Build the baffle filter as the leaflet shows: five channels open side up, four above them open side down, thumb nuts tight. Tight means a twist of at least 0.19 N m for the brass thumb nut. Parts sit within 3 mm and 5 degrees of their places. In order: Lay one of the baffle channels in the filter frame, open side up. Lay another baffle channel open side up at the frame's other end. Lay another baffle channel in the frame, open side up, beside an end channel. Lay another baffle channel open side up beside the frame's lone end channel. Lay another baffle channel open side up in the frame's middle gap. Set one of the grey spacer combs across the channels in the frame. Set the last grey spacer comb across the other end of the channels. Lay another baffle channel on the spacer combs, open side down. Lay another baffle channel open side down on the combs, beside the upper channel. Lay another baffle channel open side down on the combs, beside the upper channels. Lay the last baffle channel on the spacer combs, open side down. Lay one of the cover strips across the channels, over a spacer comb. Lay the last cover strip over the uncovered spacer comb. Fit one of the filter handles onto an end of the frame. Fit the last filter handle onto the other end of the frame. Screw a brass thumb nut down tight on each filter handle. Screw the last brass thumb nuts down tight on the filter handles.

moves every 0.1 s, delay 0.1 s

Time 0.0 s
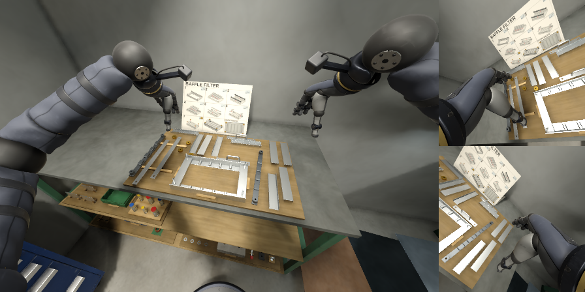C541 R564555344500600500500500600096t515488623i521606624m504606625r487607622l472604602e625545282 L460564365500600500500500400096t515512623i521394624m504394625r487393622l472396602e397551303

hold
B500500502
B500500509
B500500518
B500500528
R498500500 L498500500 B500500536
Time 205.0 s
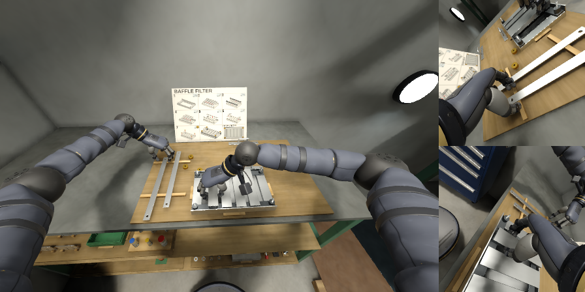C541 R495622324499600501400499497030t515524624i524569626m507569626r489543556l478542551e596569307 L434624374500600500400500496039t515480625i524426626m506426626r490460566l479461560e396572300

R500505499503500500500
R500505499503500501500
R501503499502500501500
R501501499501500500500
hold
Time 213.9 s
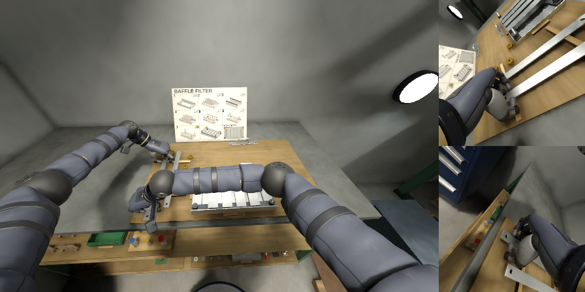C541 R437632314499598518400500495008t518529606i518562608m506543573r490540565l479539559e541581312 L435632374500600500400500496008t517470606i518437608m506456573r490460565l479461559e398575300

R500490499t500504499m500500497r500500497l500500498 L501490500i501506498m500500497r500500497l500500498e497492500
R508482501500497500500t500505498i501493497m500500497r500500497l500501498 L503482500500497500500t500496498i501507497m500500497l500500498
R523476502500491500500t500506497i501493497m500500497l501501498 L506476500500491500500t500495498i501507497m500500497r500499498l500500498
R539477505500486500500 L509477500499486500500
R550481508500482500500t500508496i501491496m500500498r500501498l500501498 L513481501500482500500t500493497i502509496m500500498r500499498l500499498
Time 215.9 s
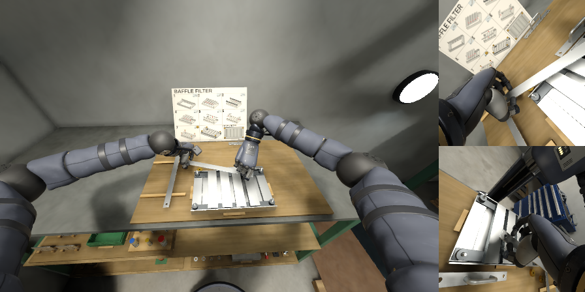C541 R531616347482598503483500401008t519530607i520562608m506545563r490543556l478542551e588568311 L472616357500600500483500401008t518470607i518438608m506455563r489457556l478459551e394567299

R532503522500482499500e486478509 L527502486500482500500
R523504517501486499500 L520504489500487500500
R514505510501491499500 L512505493500492500500
R507504505500496499500 L506505496499496500500
R503502502
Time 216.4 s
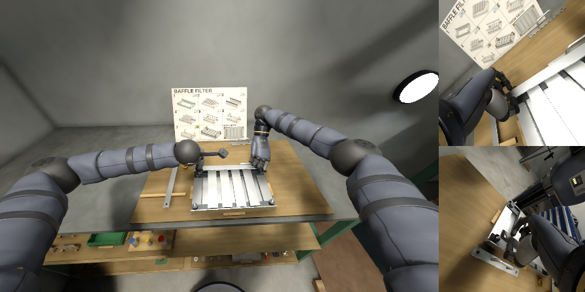C541 R542618355482598499505500400008t519530607i520562608m506545563r490543556l478542551e582563313 L482618352500600500505500400008t518470607i518438608m506455563r489457556l478459551e405570306

R501500500
hold
hold
R501499499501500500500 L500499500501500500500
R501498499502500500500 L500499500502500500500
hold
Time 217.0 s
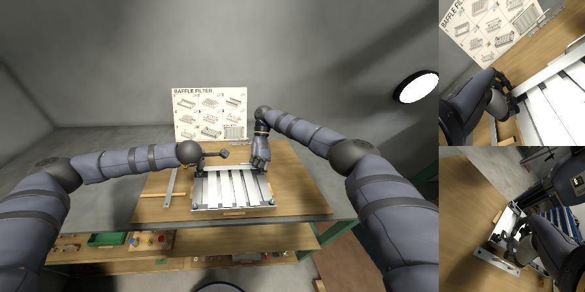C541 R542618355483599500505500400008t519530607i520562608m506545563r490543556l478542551e583563313 L483618352500600501505501400008t518470607i518438608m506455563r489457556l478459551e405570306

R500500499 L499501500
R500503500 L499503500
R500505500 L500505500
R500505500 L500505500e499499500
R501505499 L500505500
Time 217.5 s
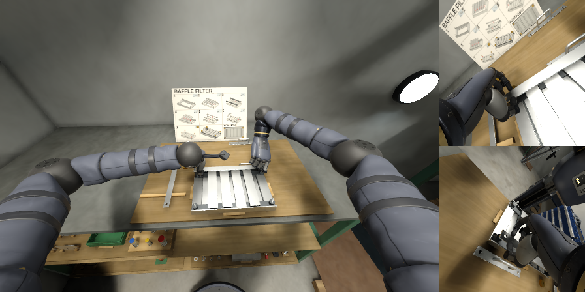C541 R542620355483599500505501400008t519530607i520562608m506545563r490543556l478542551e583564313 L483620352500600501505501400008t518470607i518438608m506455563r489457556l478459551e405570306

R500504499 L500504500
R500504499 L500504499
R500505500 L499504499
R500505500 L500505499
R500504499 L500506500
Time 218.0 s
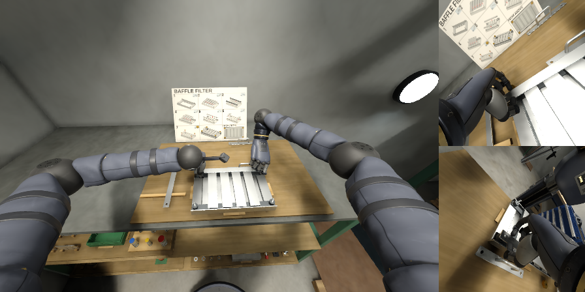C541 R542623355483598500505501400008t519530607i520562608m506545563r490543556l478542551e583565313 L482623352500600501505501400008t518470607i518438608m506455563r489457556l478459551e405572305

R501504499 L500505500
R501504500 L500503500
R500502500
L499500500
hold
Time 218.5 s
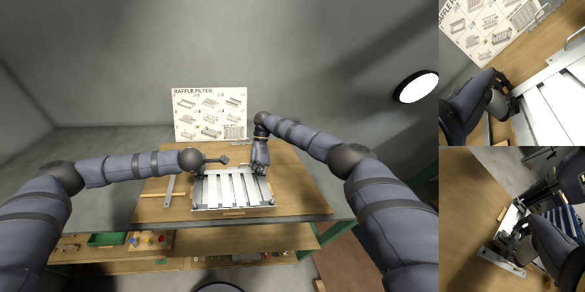C541 R542624355483599501505501400008t519530607i520562608m506545563r490543556l478542551e582566313 L482625353500600501505501400008t518470607i518438608m506455563r489457556l478459551e405572305

hold
Rt500507497i500494497 Lt500493497i501507497
R500499500t499500500i500499500 L500499500t500501500i500501500
R500498500t500498500i500502500 Lt500502500i500499500
Rt500496501i500503500 L500498500t500503501i500497500
R500498499t500495500i500505500 L500498499t500504500i500495500
R500497499t499494501i499508500m500499504r500500503l500500502 L500497499t499506500i499492499m500501505r500501502l500500501
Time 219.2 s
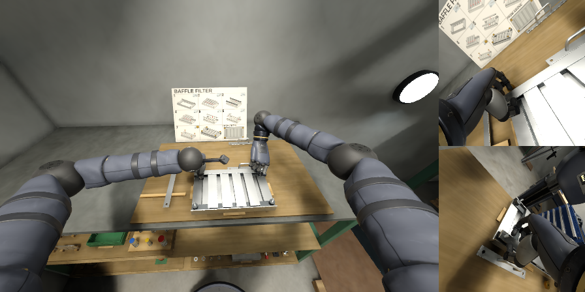C541 R542624355483599500505501400013t518526608i519564608m506545563r490543556l478542551e583566313 L482624353500600501505501400013t518473608i518435608m506455563r489457556l478459551e405572305

R500492500t499496499i498506499m500500506r500498506l501498505 L500493500t499504500m500500506r500502506l501502505
R497486499500502499500t499499498m500500506r500499504l500499503 L499487501500502500500t499502499m500500506r500500505l501501504
R482484494500509499500t499500498m500500506r500497504l501498505 L494482505500509500500t500500499m500500506r500501503
R466487488500517498500m500499505r500498504l501499504e502494500 L487481509500517500500m500501505r500500502l501502503
R452493483500523497500m500499504l501499503 L482487514500523500500l501502503
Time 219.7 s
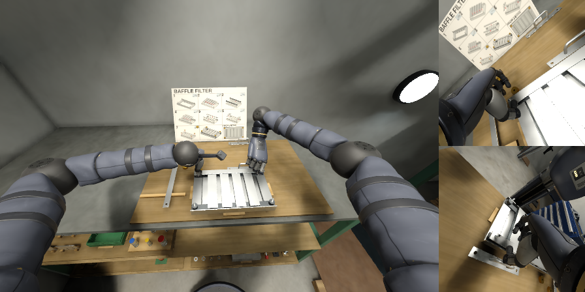C541 R534618352485599503492502400019t517523606i517570607m506544572r490540563l479539557e583563313 L480617355500600501492501400019t517477607i517429607m506456572r490459562l478460556e400568303

R444499481499527497500l500500502 L479496516499527500500r500499503e474490483
R442503481498529498500m500500501r500501501l500500501 L478502517500528499500m500500501r500500502e478491484
R442503481498529499500r500501501 L479506517500528499500r500500502l500499501
R442503480499529499500 L479508517499528500500
R442503480498529498500e487504503 L479507517500528500500r500501501l500499501
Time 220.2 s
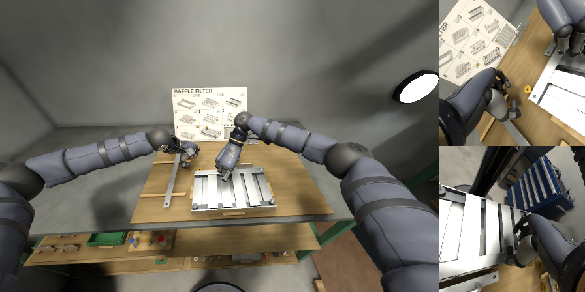C541 R504618343493600507443501418019t517523606i517570607m506543574r490540566l479539559e579566314 L469618364500600500443500418019t517477606i517429607m506457574r490459565l479461559e390564296

R441504481498529499500e484501504 L478508517501529500500r500501501
R441504482498529499500e481501504 L478509517500529500500
R442506481498528499500e476499505 L479509517500529500500
R443509481498528500500e473496505 L480509517500528500500
R445511482498527500500 L481509516500527500500
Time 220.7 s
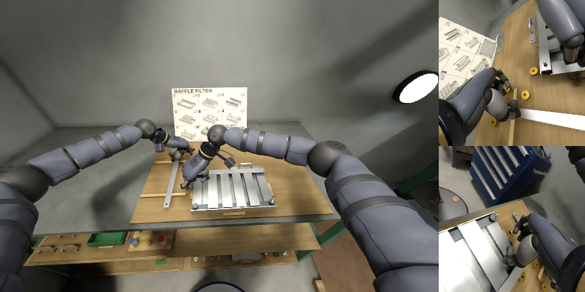C541 R473622332500600504409501458019t517523606i517570607m506543574r490540566l479539559e567565316 L457623373500600500410500457019t517477606i517429607m506457574r490460566l478461559e393568298

R449511484498526501500 L482508515500526500500
R457510486498522501500 L485507512500522500500
R467508489499517501500 L488506510501517501500
R478505493500511501500e483495500 L492503507501512501500
R487503495500506501500e489495500 L495501503500507500500
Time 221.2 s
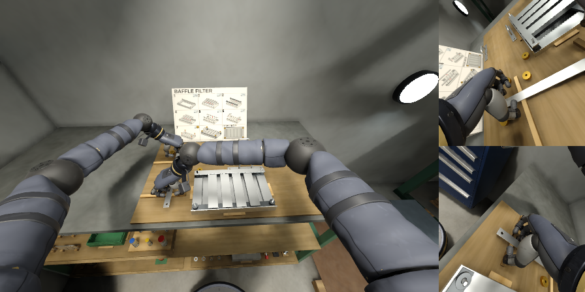C541 R452626325500600500400500493019t517523606i517570607m506543574r490540566l479539559e553564317 L449627379500600500400500493019t517477606i517429607m506457574r490460566l479461559e406571306

R494502498500503500500 L498501501500503500500
hold
hold
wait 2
R500501500 L500501500
R500503500 L501502500
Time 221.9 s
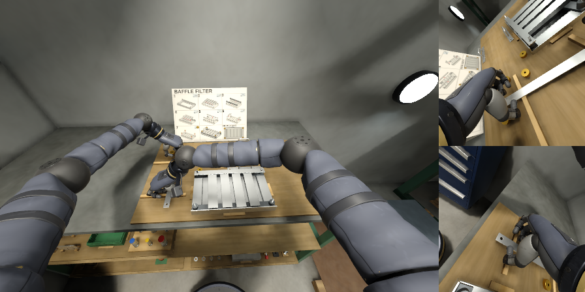C541 R451627325500600500400500495019t517523606i517570607m506543574r490540566l479539559e552563317 L449627380500600500400500495019t517477606i517429607m506457574r490460566l479461559e407571307

R500504500 L501504500
R501505500 L501505500
R501506500 L500506500
R500506500 L500506500
R500505499 L500506500
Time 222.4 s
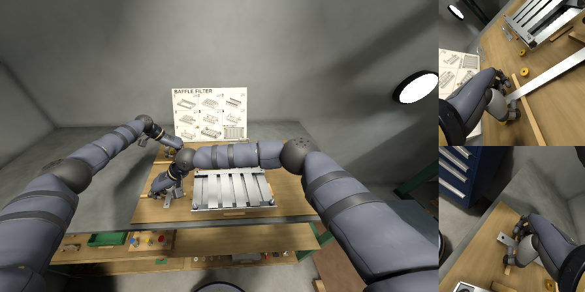C541 R451630325500600500400500495019t517523606i517570607m506543574r490540566l479539559e551565317 L449630380500600500400500495019t517477606i517429607m506457574r490460566l479461559e408573307

R500505499 L500506500
R500506500 L500505500
R500506500 L501505500
hold
hold
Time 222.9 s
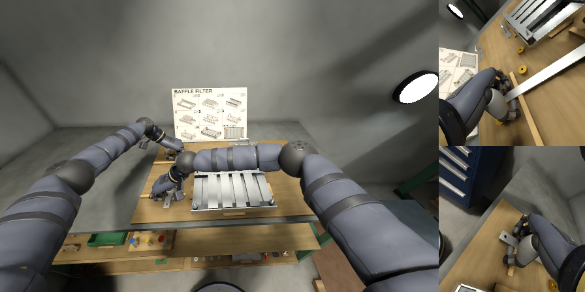C541 R451633325500600500400500495019t517523606i517570607m506543574r490540566l479539559e551567317 L449633380500600500400500495019t517477606i517429607m506457574r490460566l479461559e409574307

hold
hold
Rt500504500i500496500 Lt500496500i500504500
Rt501505500i500495500 Lt500495500i500505500
hold
Ri500495500 Li501505500
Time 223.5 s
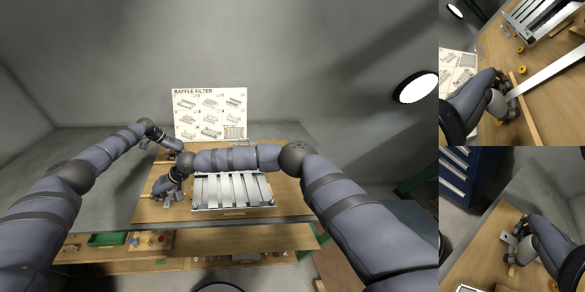C541 R451633325500600500400500495013t517527606i517566607m506543574r490540566l479539559e551567317 L449633380500600500400500495013t517473607i517433608m506457574r490460566l479461559e409574307

Rt500502500i501495500 Li501505500
Lt501498500i501505500
Rt500503500i501495500 Lt500502500i500505500
Rt500500499i500498499 Lt500501500i499500500
Rt500502499i500497498m500500499r500500499l500500499 Lt500496498i500504498m500500499r500500499l500500499
Rt500504499i500495498m500500497r500500497l500500498 Lt501491497i501507496m500500497r500500497l501500497
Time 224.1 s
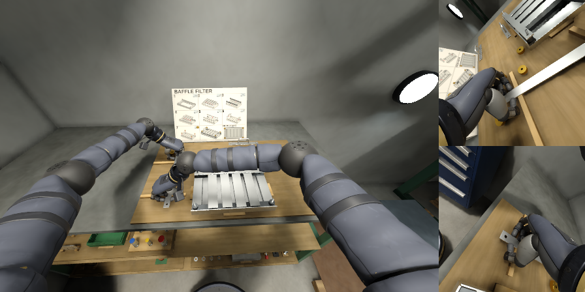C541 R451633325500600500400500495009t518528606i518562608m506543574r490540566l479539559e551567317 L449633380500600500400500495010t517473607i518438608m506457574r490460566l478461559e409574307

R500499500l500500497 L500499500
R500494500t500505498i501494498m500500497r500500497 L500494500m500500497r500500497
R503487500i501493497m500500497r500501498l501501498 L501486499500499500500i502508496m500500497r500500497l500500498
R514477496500495500500t501507497i502492496r500501498l501501498 L503477495500494501500t501492496i502509495m500500497l500500498
R527472491500489500500 L506472489500489501500t501490495i502512494m500500497r500500497l500500498
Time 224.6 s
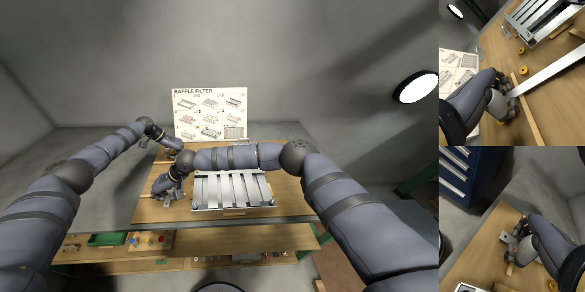C541 R452629325500600500400500494008t518530607i518562609m506543569r490541562l479540556e554564317 L450629380500600500400500494008t517471607i518438608m506457570r490460561l479461556e406572305

R540472489500484500500t501508496i502491495m500501498r499501498l500501498e536488501 L509471483501484500500t501489495m500500497r500499497l501499498
R548476488500480500500e542493498 L512475480501480500500e466486480
R553483488500478500500t500509495i501490494m500500498r500501498l500500498e544501494 L513484476500478500500t501488494i502513493m500500497r500499498l500499498e470486480
R556491489499476500500t500510495i501489494m500500498r500500498e543505492 L515491474499477499500e475488480
R557497491499475500500e539506490 L516498470499476499500
